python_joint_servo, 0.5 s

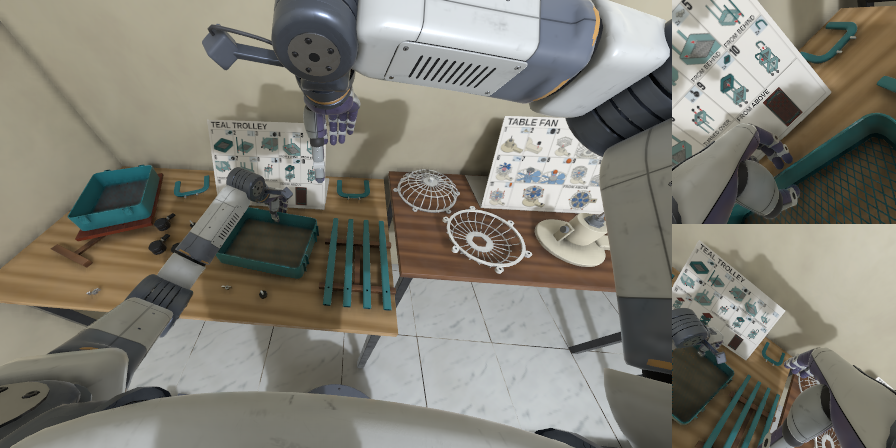R joints 112 12 -81 103 77 -99 89, 479 56 397, 0 0 -100, 100 0 0, 96, tips 15 -12 123, 21 106 124, 4 106 125, -13 107 122, -28 104 102. L joints 37 28 -27 83 32 -75 13, 646 246 48, -9 1 -100, -99 14 9, 28, tips 15 -25 124, 24 -68 125, 6 -68 125, -10 -40 66, -22 -39 60. Torso joints 631. Base. Head 5 49. Camera 128 6 620, 65 5 -76, 8 -100 0
right.servo_j([1.959, 0.207, -1.416, 1.797, 1.345, -1.722, 1.555])
right.gripper.move(0.096)
right.move_thumb(0.015, -0.012, 0.123)
right.move_index(0.021, 0.106, 0.124)
right.move_middle(0.004, 0.106, 0.125)
right.move_ring(-0.013, 0.107, 0.122)
right.move_little(-0.028, 0.104, 0.102)
left.servo_j([0.640, 0.482, -0.473, 1.454, 0.553, -1.306, 0.228])
left.gripper.move(0.028)
left.move_thumb(0.015, -0.025, 0.124)
left.move_index(0.024, -0.068, 0.125)
left.move_middle(0.006, -0.068, 0.125)
left.move_ring(-0.010, -0.040, 0.066)
left.move_little(-0.022, -0.039, 0.060)
torso.move(0.631)
base.move(0.000, 0.000, 0.000)
head.move(0.082, 0.859)

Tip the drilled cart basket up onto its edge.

left.gripper.move(0.014)
left.move_thumb(0.015, -0.032, 0.124)
left.move_index(0.024, -0.061, 0.125)
left.move_middle(0.006, -0.060, 0.125)
left.move_little(-0.021, -0.039, 0.060)
head.move(0.083, 0.859)
